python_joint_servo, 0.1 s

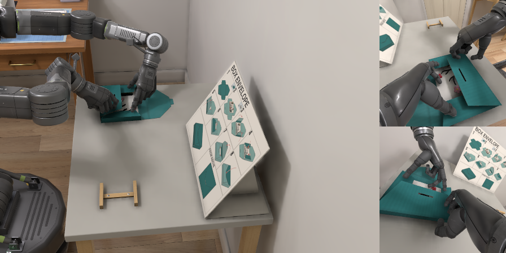R joints 106 14 -106 117 -135 85 -58, 474 31 28, 12 16 -98, 98 -17 10, 21, tips 16 22 106, 17 72 108, 6 43 74, -10 40 66, -22 39 60. L joints 91 19 -80 43 118 -92 -45, 565 112 25, -51 4 -86, -16 98 14, 96, tips 16 13 123, 24 -129 111, 4 -71 125, -10 -40 66, -21 -39 60. Torso joints 173. Base. Camera 704 -1261 1042, 5 76 -64, 100 -3 4
right.servo_j([1.854, 0.250, -1.856, 2.035, -2.349, 1.485, -1.005])
right.gripper.move(0.021)
right.move_thumb(0.016, 0.022, 0.106)
right.move_index(0.017, 0.072, 0.108)
right.move_middle(0.006, 0.043, 0.074)
right.move_ring(-0.010, 0.040, 0.066)
right.move_little(-0.022, 0.039, 0.060)
left.servo_j([1.587, 0.333, -1.396, 0.750, 2.066, -1.612, -0.792])
left.gripper.move(0.096)
left.move_thumb(0.016, 0.013, 0.123)
left.move_index(0.024, -0.129, 0.111)
left.move_middle(0.004, -0.071, 0.125)
left.move_ring(-0.010, -0.040, 0.066)
left.move_little(-0.021, -0.039, 0.060)
torso.move(0.173)
base.move(0.000, 0.000, 0.000)

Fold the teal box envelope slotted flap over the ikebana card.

right.servo_j([1.845, 0.217, -1.901, 2.079, -2.446, 1.553, -0.929])
right.move_thumb(0.017, 0.022, 0.107)
right.move_index(0.017, 0.072, 0.107)
right.move_middle(0.006, 0.044, 0.074)
right.move_ring(-0.010, 0.040, 0.065)
right.move_little(-0.021, 0.039, 0.059)
left.servo_j([1.584, 0.333, -1.398, 0.749, 2.064, -1.611, -0.791])
left.move_thumb(0.015, 0.012, 0.123)
left.move_index(0.024, -0.129, 0.112)
left.move_middle(0.004, -0.073, 0.126)
left.move_little(-0.022, -0.040, 0.059)
